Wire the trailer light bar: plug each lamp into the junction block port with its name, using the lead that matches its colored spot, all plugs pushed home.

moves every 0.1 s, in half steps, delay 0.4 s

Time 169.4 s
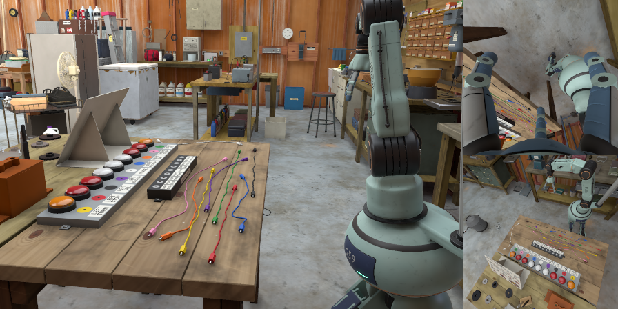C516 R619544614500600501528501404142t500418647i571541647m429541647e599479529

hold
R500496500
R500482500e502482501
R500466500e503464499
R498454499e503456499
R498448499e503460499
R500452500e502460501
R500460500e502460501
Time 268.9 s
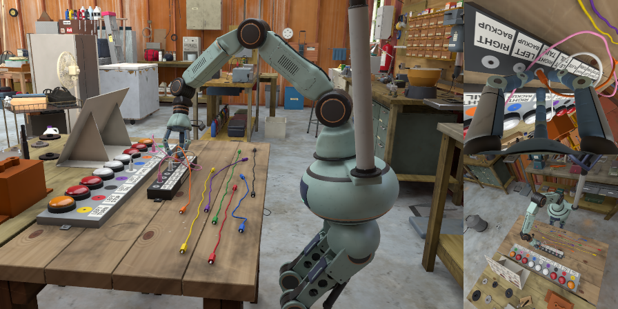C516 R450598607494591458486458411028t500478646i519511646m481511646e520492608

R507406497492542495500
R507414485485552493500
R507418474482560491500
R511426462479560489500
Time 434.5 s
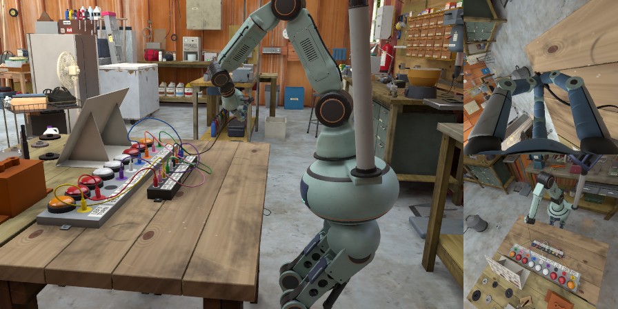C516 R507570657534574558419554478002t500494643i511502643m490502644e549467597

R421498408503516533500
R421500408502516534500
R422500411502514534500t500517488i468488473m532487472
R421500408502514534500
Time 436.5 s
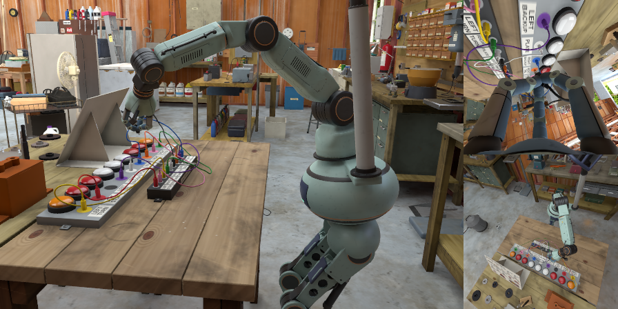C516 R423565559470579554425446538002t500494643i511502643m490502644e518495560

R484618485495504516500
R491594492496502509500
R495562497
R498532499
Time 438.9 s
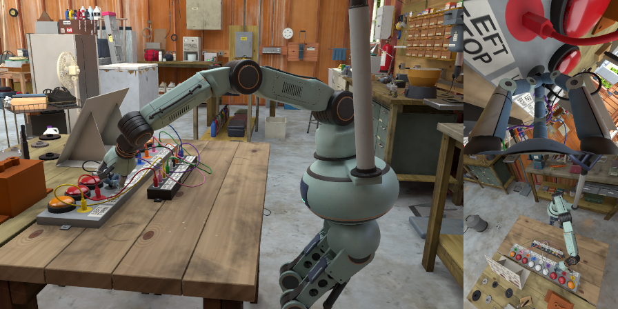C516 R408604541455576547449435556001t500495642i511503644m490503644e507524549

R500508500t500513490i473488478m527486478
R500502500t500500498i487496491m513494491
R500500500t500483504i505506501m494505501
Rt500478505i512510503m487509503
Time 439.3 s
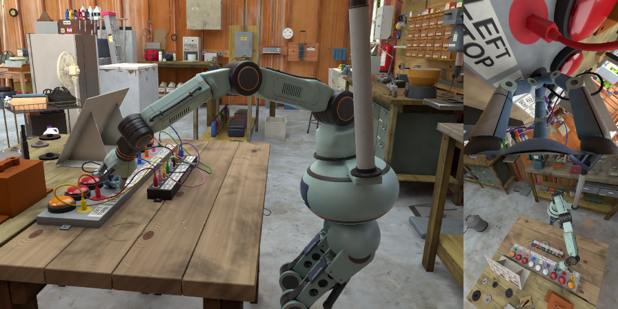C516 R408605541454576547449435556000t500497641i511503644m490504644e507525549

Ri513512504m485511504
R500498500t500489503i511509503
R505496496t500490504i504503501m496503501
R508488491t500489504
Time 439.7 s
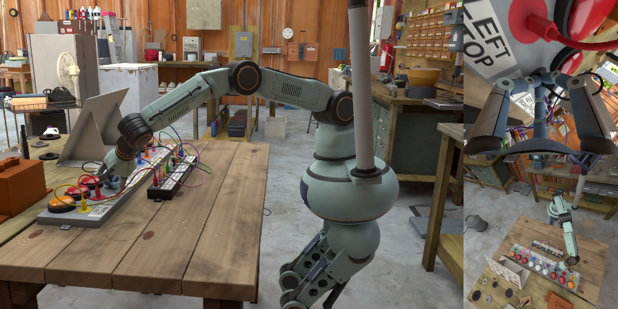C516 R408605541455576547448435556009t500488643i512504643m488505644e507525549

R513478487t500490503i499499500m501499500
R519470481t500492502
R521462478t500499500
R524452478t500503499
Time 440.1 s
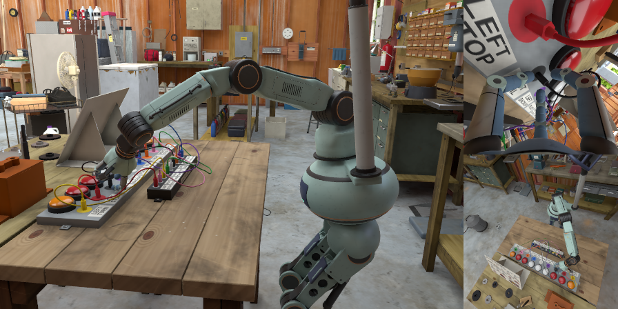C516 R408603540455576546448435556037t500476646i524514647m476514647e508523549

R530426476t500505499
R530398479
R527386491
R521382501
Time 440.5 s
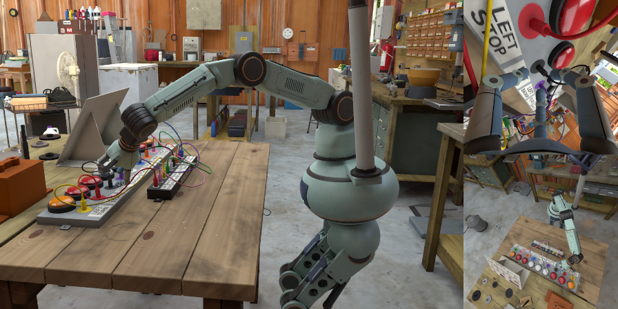C516 R413595536455576546448435556039t500470648i523513647m477513647e511516547

R515382507501496498500
R516384513503490495500
R526398522507478490500
R539418532510466485500
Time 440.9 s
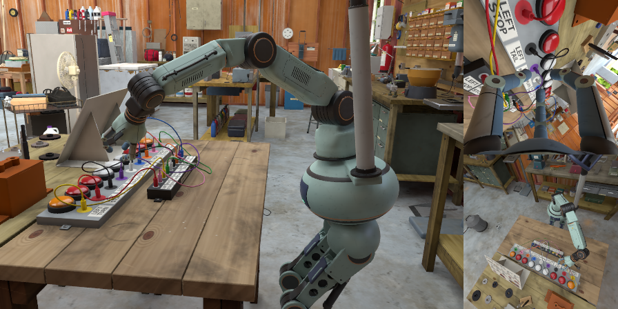C516 R419571533455576546448435556037t500474647i523513647m477513647e519502549

R556444546512456482500
R569472555515450481500
R576494559518448480500
R576510559516448482500
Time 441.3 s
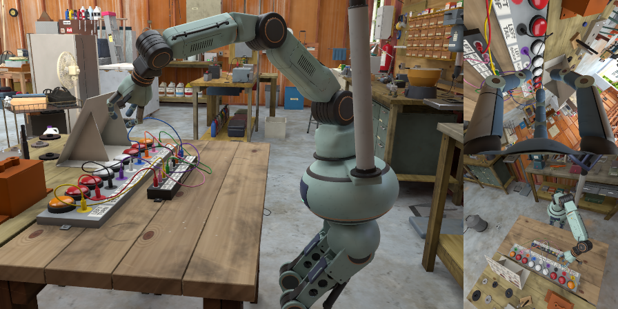C516 R425548538453578542435437543036t500474647i523513647m477513647e528487556

R577516562518446483500
R578516563518446483500
R578516560519446486500
R576516559518446488500
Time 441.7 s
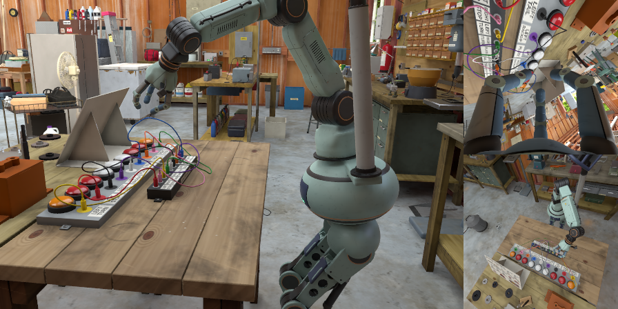C516 R441546550448579532417444506036t500474647i523513647m477513647e545470571

R578516560519444489500
R578516560520446491500
R576516559519450493500
R571516556519452493500
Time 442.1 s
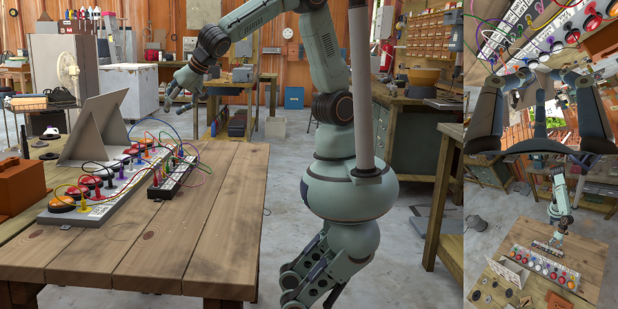C516 R458549563445581521419454463036t500474647i523513647m477513647e563461583

R554512542515460495500
R533508526511472498500
R516504513508484498500
hold
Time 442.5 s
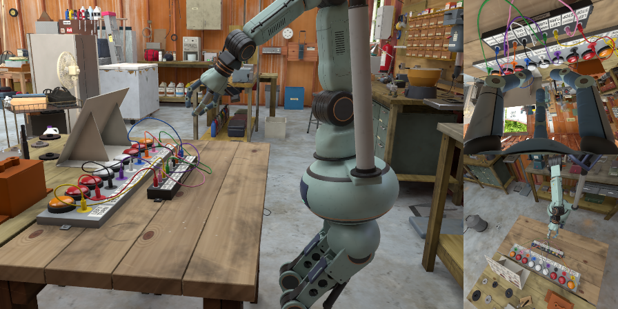C516 R475553575442581510439466428036t500474647i523513647m477513647e582458590

hold
hold
hold
R494502524495502497500t500504499i496498499m504498499
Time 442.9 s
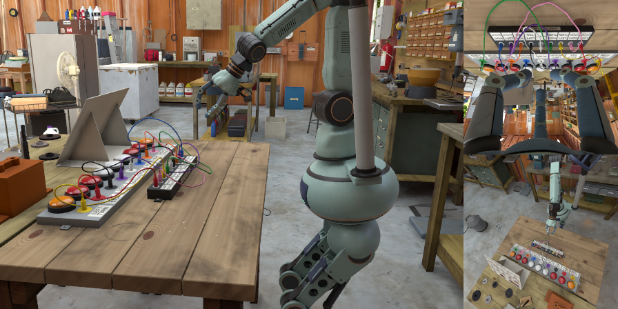C516 R480554579442581506450471418036t500474647i523513647m477513647e588458591

R487504553489504495500t500510496i488493495m512493495
R480506578485506493500t500504498i495497498m506497498
R473506597485506493500t500499501i501501501m499501501
R469506606484506492500
R468506615482508491500
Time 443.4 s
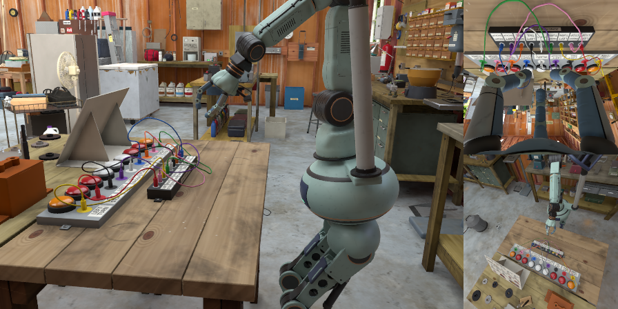C516 R479554581443582506449470419035t500475647i522513647m478512647e588458590

R468506620482508491500
R466508619482508491500
R457512615483508489500
R442518608485510490500
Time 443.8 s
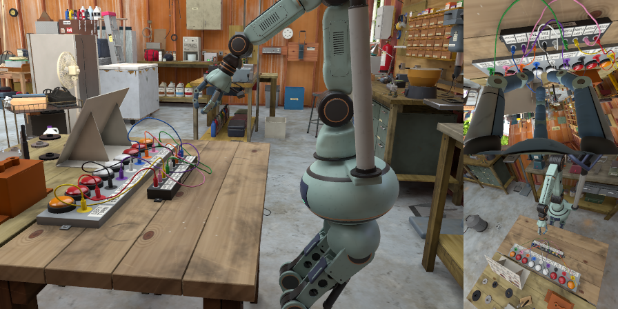C516 R474555601448585499443464426027t500478646i519511646m481510646e580458587

R423528581485510490500
R403538554484508487500
R393550529486508489500
R395560508487510491500
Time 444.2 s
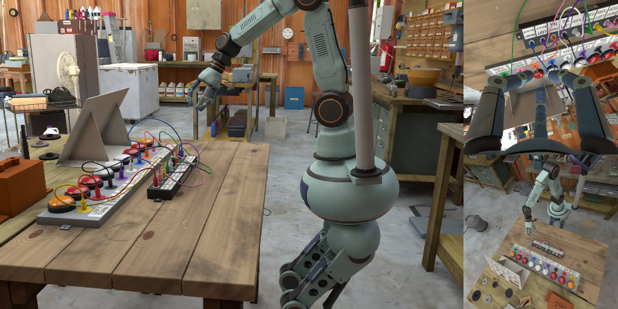C516 R465558630455589488435458436030t500477647i520512647m480511647e556464600

R404576490490508493500
R419590481495504497500
R434602474497502498500
R447606471
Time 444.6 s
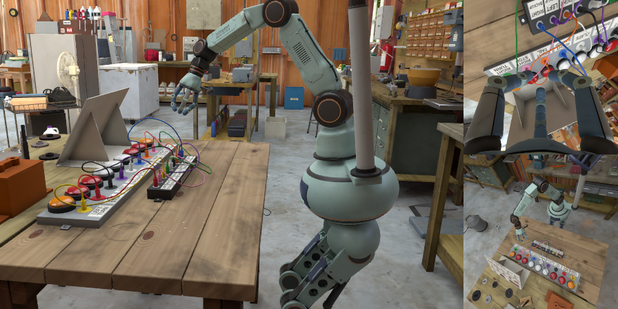C516 R444567641462590480427458446030t500477647i520512647m480511647e533480613

R462586473
R475560479
R489532488
R496510495
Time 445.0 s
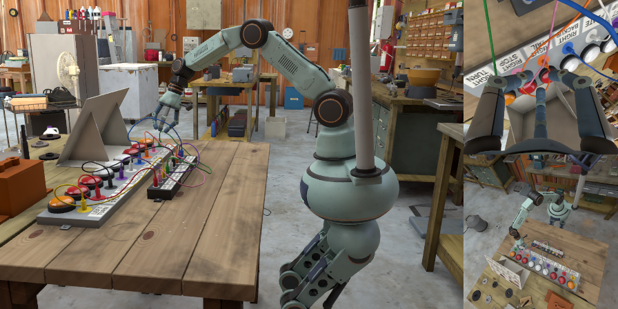C516 R429585638466591476424458450030t500477647i520512647m480511647e521493616

hold
hold
hold
hold
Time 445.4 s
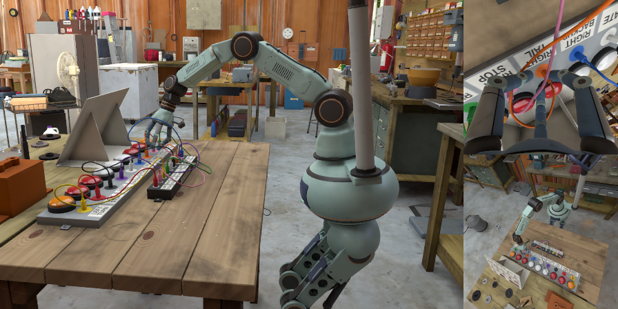C516 R423599634465591476424458450030t500477647i520512647m480511647e514502616

hold
R493504496t500503499i497498499m503498499
R488510492500502500500t500509496i489494495m511494495
R482516488t500514494i483490491m518490491
R477518485t500513494i484490491m517491491
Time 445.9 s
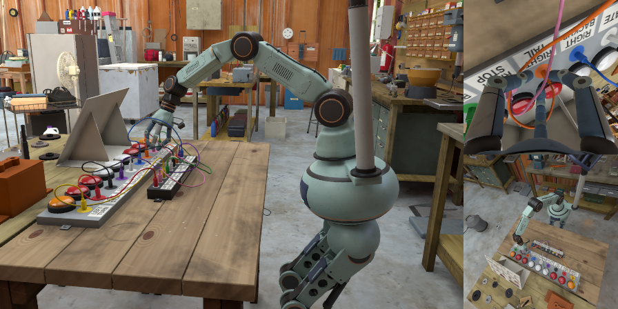C516 R423599634465591476424458450030t500477647i520512647m480511647e514502616

R480516487t500506498i492495496m508495496
R485510490t500499502i500500502m500501502
Rt500497503i502504504m497504504
Rt500497502i504505505m495506505
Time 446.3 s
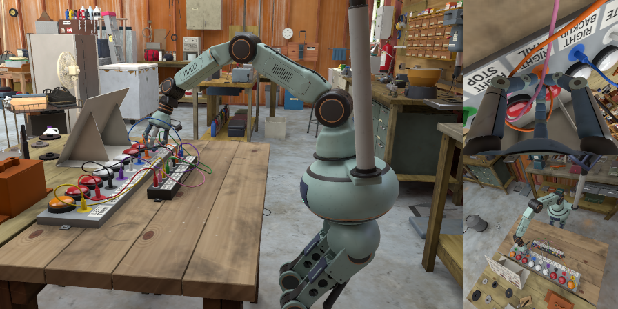C516 R419602632465591477424458451000t500490641i507503640m494503640e512506615

Rm494507506
Rt500498501i504505505m493507506
Rt500501500i501503503m495506505
Rt500510496i490496496m506500499
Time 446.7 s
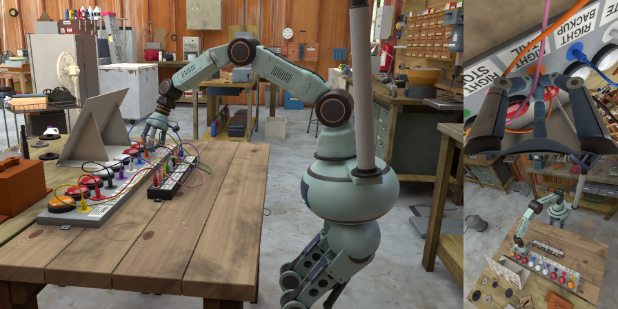C516 R418601631464590477424457451001t500487644i508501640m495500639e511507615

Rt500520489i477488484m516494491
R496510495500500500500t500515492i481490488m511497495
Rt500511494i485493491m509499497
R495512497t500512494i484492490m510498496
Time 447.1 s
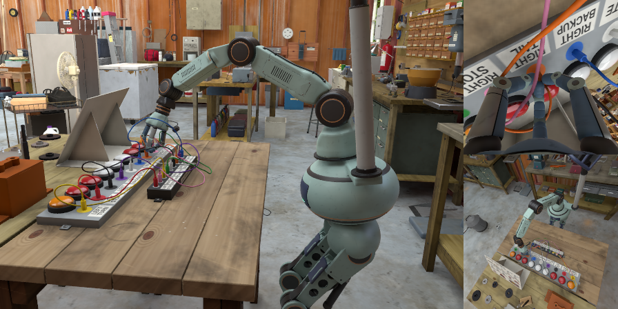C516 R418602631464590477424457451004t500486645i510505644m496499638e511507615

Rt500513493i483492489m511498495
Ri482491488m512497495
Rt500514492i481490487m513496494
Rt500515491i481490486m514496493
Rt500516491i479489485m515495492
Rt500517490i479489484m516495491
Ri478488483m516494490
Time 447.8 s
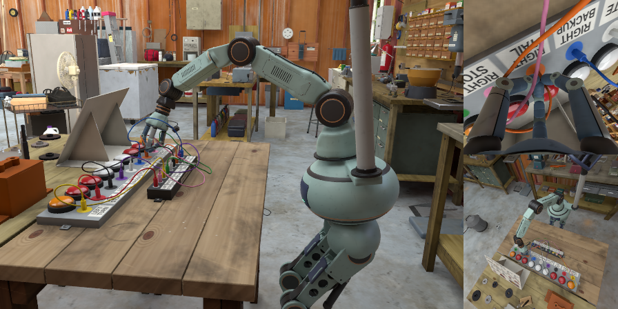C516 R418601631464590477424457451001t500489644i509504644m496499639e511506615

Rt500518489i477488482m517494489
R495514497t500519488i476487481m518493488
R495518497i475487480m519493487
R495522497t500520487i475486479
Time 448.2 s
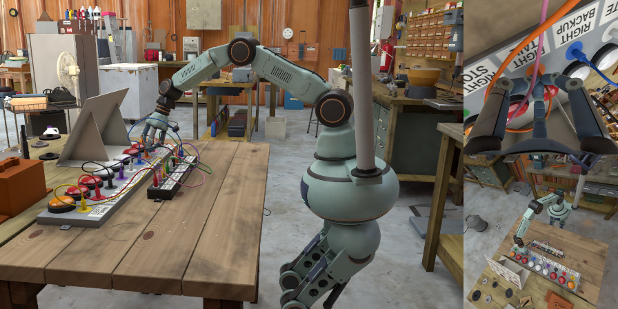C516 R418601631464590477424457451000t500490644i509504644m496499639e511506615

R495528497i474486478m521492486
R495532497t500521486i473485477m521491485
R495534497t500521486i472485476m522491484
R492536497t500522485i472484475m523490483
R492536497i471483474
hold
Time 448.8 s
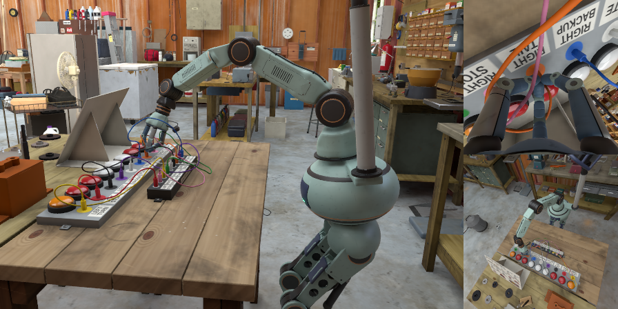C516 R418601631463590477425457451000t500491644i509504644m496499639e511507615

hold
R495518497t500520486i472484475m522490484
R498502499t500512493i482489486m513495493
R500496500t500497500i499498498m497504504
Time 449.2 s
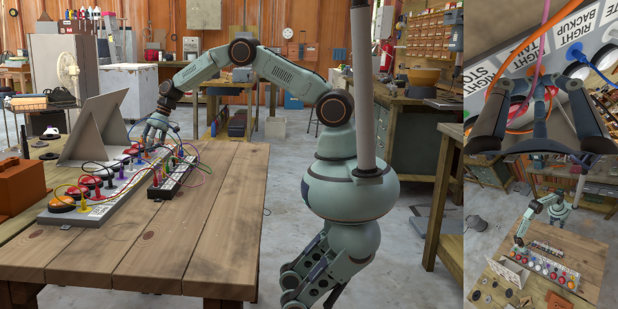C516 R418602631463590476425456451000t500492643i508505644m496500638e511507615

R503490502t500489503i509505502m488510507
R510482507i511506503m487511507
R517478511m487511506
R518478512i505502502
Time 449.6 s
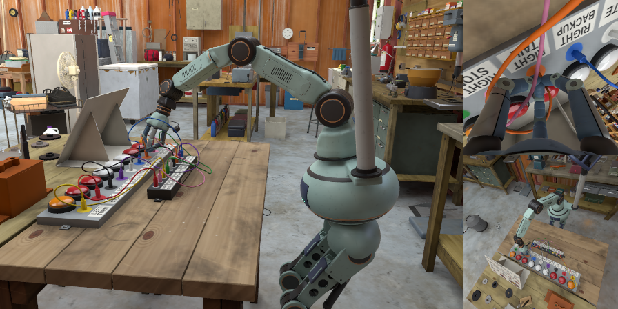C516 R418601631464590476424457451000t500491644i507505644m496499639e512506615

R517482511m498502501
R510492507
Ri499500500m501499500
R500500500
